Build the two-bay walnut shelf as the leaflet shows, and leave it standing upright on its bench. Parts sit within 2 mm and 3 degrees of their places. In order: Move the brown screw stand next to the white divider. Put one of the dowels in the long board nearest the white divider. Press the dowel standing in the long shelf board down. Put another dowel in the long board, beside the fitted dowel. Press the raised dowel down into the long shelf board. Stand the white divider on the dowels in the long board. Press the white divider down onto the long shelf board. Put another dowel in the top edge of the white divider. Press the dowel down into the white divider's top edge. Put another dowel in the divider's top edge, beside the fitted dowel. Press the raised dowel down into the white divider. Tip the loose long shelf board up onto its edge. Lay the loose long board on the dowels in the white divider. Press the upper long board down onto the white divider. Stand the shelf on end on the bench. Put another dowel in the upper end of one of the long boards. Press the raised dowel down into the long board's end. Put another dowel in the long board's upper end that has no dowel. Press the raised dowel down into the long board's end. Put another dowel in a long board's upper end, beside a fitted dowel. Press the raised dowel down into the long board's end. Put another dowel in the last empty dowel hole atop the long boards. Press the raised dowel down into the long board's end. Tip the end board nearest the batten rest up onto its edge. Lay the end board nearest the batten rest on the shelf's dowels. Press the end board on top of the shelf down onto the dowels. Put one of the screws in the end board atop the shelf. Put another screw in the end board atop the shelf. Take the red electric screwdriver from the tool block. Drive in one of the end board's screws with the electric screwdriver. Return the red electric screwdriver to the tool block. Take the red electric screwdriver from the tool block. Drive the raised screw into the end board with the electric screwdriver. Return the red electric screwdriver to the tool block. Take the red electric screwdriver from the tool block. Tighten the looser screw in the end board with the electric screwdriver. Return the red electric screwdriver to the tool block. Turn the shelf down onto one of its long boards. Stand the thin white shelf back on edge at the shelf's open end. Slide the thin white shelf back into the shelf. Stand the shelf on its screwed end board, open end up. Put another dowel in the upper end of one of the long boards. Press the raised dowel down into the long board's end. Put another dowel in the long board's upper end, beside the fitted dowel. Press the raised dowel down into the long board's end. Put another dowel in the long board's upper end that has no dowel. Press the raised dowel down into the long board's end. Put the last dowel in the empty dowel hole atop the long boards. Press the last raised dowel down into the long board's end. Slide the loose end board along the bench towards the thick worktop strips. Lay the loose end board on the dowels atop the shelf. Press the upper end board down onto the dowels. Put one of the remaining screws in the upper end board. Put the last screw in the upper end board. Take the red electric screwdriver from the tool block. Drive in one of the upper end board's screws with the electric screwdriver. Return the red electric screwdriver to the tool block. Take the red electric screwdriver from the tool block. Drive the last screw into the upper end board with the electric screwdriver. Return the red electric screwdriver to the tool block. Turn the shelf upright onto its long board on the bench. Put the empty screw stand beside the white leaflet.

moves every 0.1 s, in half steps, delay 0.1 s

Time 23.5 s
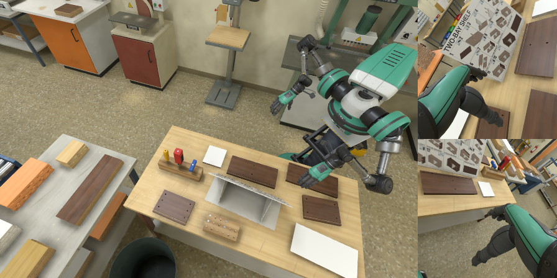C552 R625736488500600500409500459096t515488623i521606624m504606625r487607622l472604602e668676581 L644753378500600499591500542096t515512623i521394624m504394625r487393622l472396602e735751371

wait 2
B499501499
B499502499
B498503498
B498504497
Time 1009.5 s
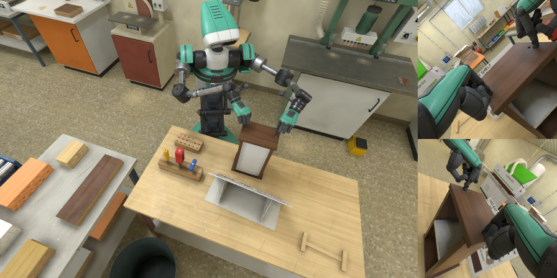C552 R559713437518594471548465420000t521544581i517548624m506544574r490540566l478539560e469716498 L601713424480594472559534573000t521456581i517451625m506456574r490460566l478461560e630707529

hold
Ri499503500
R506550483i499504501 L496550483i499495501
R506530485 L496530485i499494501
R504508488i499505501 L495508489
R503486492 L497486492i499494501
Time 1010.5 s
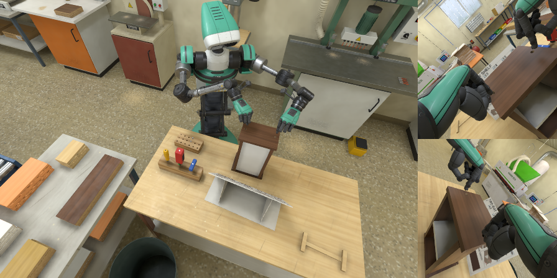C552 R559708437516595474549469418000t521544581i517549625m506544574r490540566l478539560e471712498 L600708424481595476560531574000t521456581i517449625m506456574r490460566l478461560e629703528

Ri500499500
hold
hold
R500502500 L500502500i500498501
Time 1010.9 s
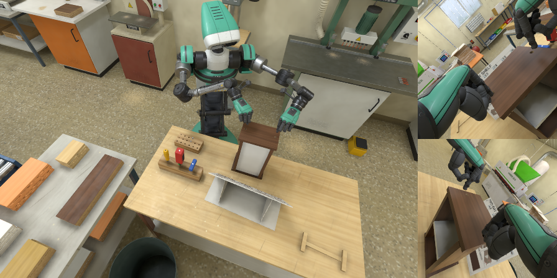C552 R560708437516595474549469418000t521544581i517548625m506544574r490540566l478539560e471712498 L601709424481595476560531574000t521456580i518454624m506456574r490460566l478461560e629703528

R500502500 L500502500
hold
R500504498
hold
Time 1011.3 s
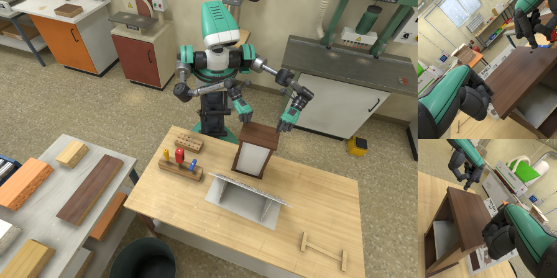C552 R560709437516595474549469418000t521544581i517548625m506544574r490540566l478539560e471712498 L601709424481595476560531574000t521456581i518452625m506456574r490460566l478461560e629703528

hold
R492506483 L492508481
R485512464 L485514462
R482520453 L482520453
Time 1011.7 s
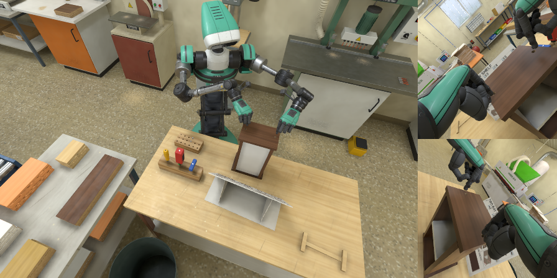C552 R558710433516595474549469419000t521544581i517548625m506544574r490540566l478539560e471712498 L599710420481595476560531574000t521456580i518452625m506456574r490460566l478461560e625702525

R483524457e492502501 L483522457
R491526475 L491524475
R499522490 L497524490
R503526496 L503528496
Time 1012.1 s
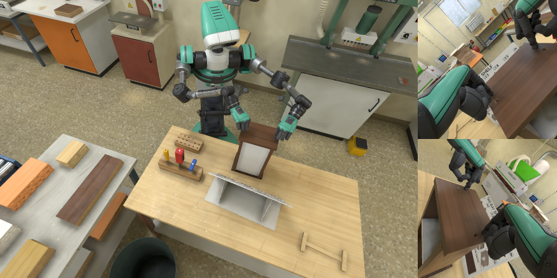C552 R556713427516595473549469419000t521544581i517548625m506544574r490540566l478539560e470713498 L597713414480595475560532574000t521456580i518453624m506456574r490460566l478461560e619702520

R503532492 L503534492
R503538490 L501538490
R506542489 L500542488
L502544488
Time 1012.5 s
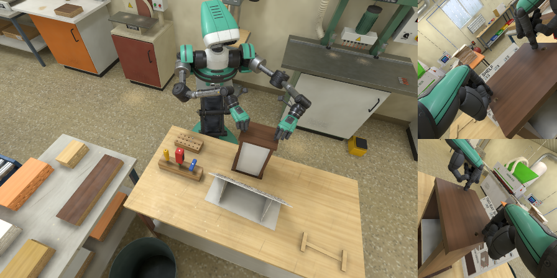C552 R556713428517594471549466419000t521544581i517549625m506544574r490540566l478539560e470714498 L597713415480594473559533574000t521456580i517452625m506456574r490460566l478461560e619703521

R506542487i500498499 Li500501500
hold
Ri501497499
Ri500499500
R506546485 L502546486
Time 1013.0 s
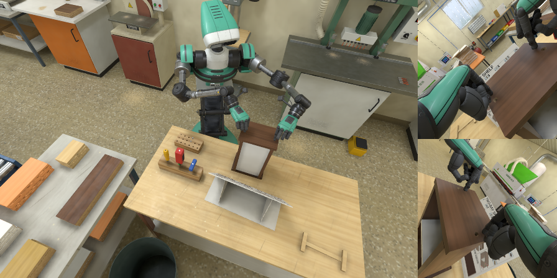C552 R556713428518594471549466419000t521544581i517550625m506544574r490540566l478539560e470714498 L597713415480594473559534573000t521456580i517451625m506456574r490460566l478461560e619703521

Ri501496499 L502548484
R508548483 L502550482
R509550481 L502552482i500502499
R508552483i501496499 L502554484
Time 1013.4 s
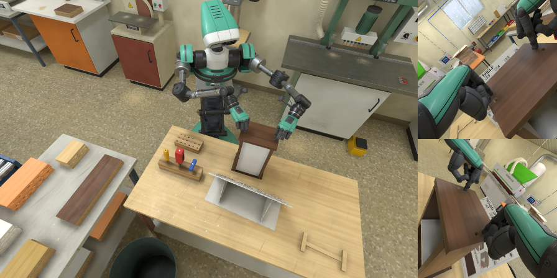C552 R556713428518594471548466420000t521544581i517549625m506544574r490540566l478539560e470714498 L597713414479594473559534573000t521456580i517452625m506456574r490460566l478461560e619703520

hold
R508554485 L502556486i500503499
R508554487 Li500502499
Ri500498499 Li500503499
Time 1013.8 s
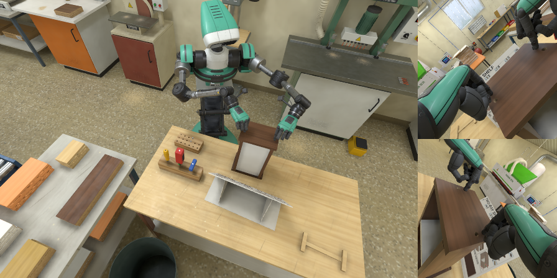C552 R556713428518594470548465420000t521544581i517548625m506544574r490540566l478539560e470714498 L597713415479594472559534573000t521456580i517451625m506456574r490460566l478461560e619703520

R508554483
Li500503499
hold
hold
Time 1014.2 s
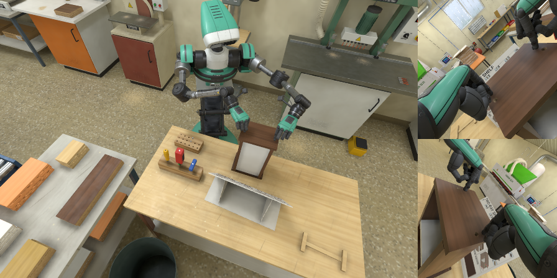C552 R556713427518594470548465420000t521544580i517548624m506544574r490540566l478539560e470714498 L597713415479594472559534573000t521456580i517451625m506456574r490460566l478461560e619703520

L502554482
R508554483
Ri500499500 Li500503499
R508554487 L504556486
L502556486
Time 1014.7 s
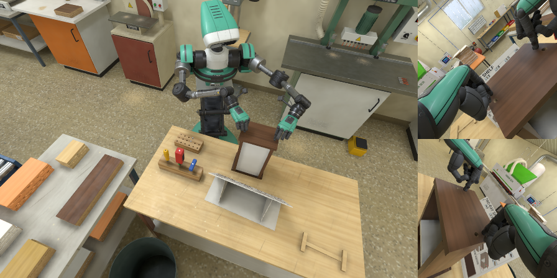C552 R556713427518594470548465420000t521544580i517548624m506544574r490540566l478539560e470714498 L597713414479594473559534573000t521456580i517452625m506456574r490460566l478461560e619703520

R506556487 L500556486
hold
R508556483i501496499 L500554484
R509556481
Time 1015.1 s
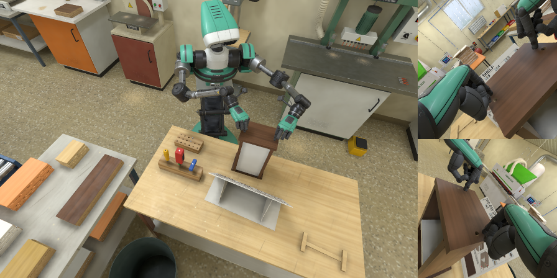C552 R556713428518594470548465420000t521544581i517550625m506544574r490540566l478539560e469715498 L597713415479594472559534573000t521456580i517451625m506456574r490460566l478461560e619703521

hold
hold
R508540485 L502540486
R506526487 L502526488
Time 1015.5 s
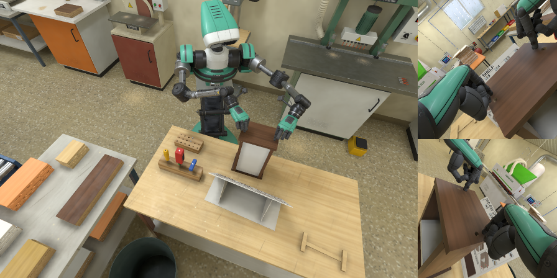C552 R556713428518594471548466419000t521544581i517549625m506544574r490540566l478539560e470714498 L597713415480594473559534573000t521456580i517452625m506456574r490460566l478461560e619703520

R505508491i501496498 L501508490
R503492496i500496498 L503492494
R500478502 L504480501
R499470508i499500500 L499470506i500499500
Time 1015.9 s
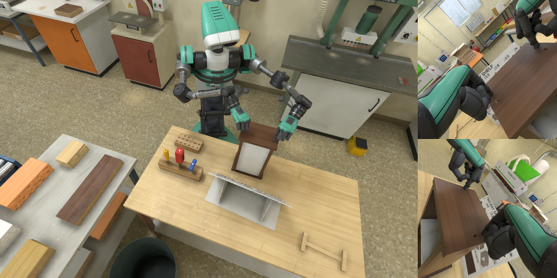C552 R556711426516595474549469418000t521544581i518544623m506544574r490540566l478539560e471712498 L597712413481595476560531574000t521456580i517454624m506456574r490460566l478461560e618700520

R499478508i499503501 L497478508
Ri499503502
hold
R500504498
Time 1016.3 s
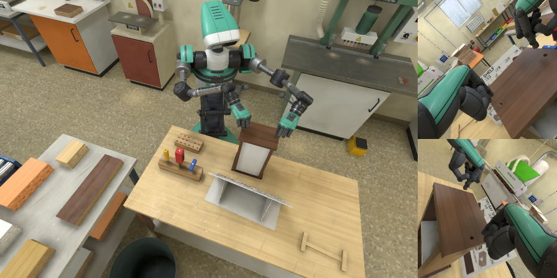C552 R556708428516595474549469419000t521544581i517548624m506544574r490540566l478539560e471710498 L597708414481595476560531574000t521456580i518455624m506456574r490460566l478461560e618699520

hold
hold
R499500504 L499500504
R499500504 L499498504
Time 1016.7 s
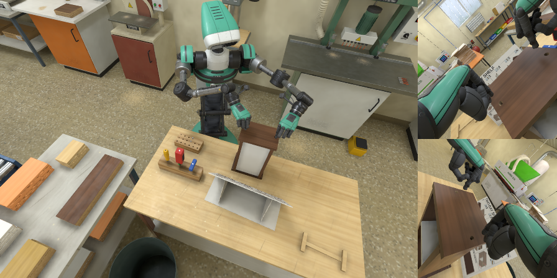C552 R556708428516595474549469418000t521544581i517548624m506544574r490540566l478539560e471710498 L597708414481595476560531574000t521456580i518455624m506456574r490460566l478461560e618699520

hold
hold
hold
R494512485 L496512487
R492522473 L491522475
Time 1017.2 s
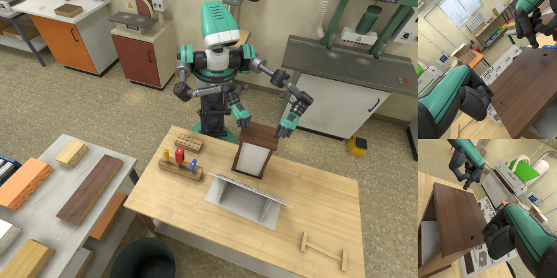C552 R556708428516595474549469419000t521544581i517548624m506544574r490540566l478539560e471710498 L597708414481595476560531574000t521456580i518455624m506456574r490460566l478461560e617699519

R492528471 L490530472
R494528481 L494530481
R499526490 L499526492
R501526494 L503526496i500498501
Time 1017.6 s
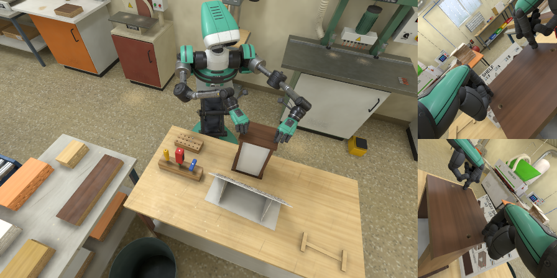C552 R554713423516595474549469419000t521544581i517547624m506544574r490540566l478539560e471712498 L595713410480595476560531574000t521457580i518456623m506456574r490460566l478461560e612699517

R503532492 L503532492i499498501
R504538488 L499538490i499497501
R504542486i500501500 L500542488
R506546487i500500501 L500546486i499497501
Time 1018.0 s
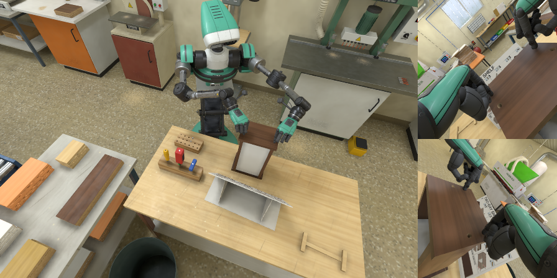C552 R554713423517594472549467419000t521544581i517548625m506544574r490540566l478539560e471713498 L596713410480594474559533574000t521456580i517453624m506456574r490460566l478461560e612699517

L500548486i499497501
hold
Ri500498499
Ri500499500
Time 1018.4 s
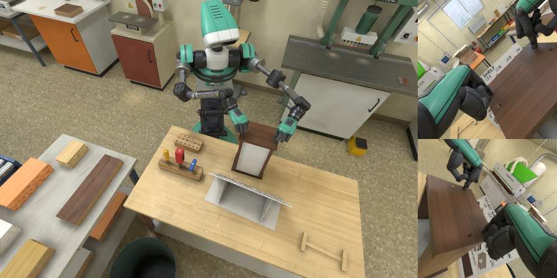C552 R554713423518594471549466419000t521544581i517549625m506544574r490540566l478539560e471714498 L596713411480594473559534573000t521456581i517452624m506456574r490460566l478461560e613700517

R506544485i500499500 L498548484
R506546485 L498550482
R506550483
R507552481 L499552480
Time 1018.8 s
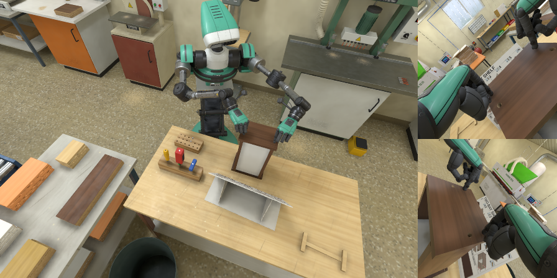C552 R554713423518594471549466420000t521544581i517549625m506544574r490540566l478539560e471714498 L596713411480594473559534573000t521456580i517453624m506456574r490460566l478461560e612700516

R507552479 L499554480i499497501
R509554481 L500556482i499496501
hold
R508556483 L500556484
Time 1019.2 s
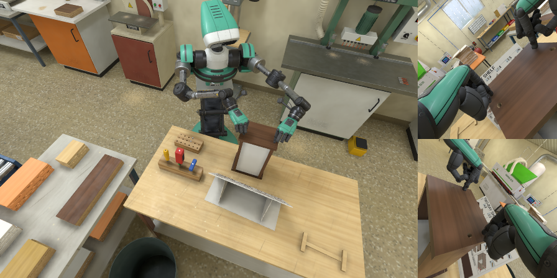C552 R554713423518594471548465420000t521544581i517548625m506544574r490540566l478539560e471714498 L596713411480594473559534573000t521456580i517453624m506456574r490460566l478461560e612700516

R506556485 L498554484
R506556483
L498554482
Li499496501
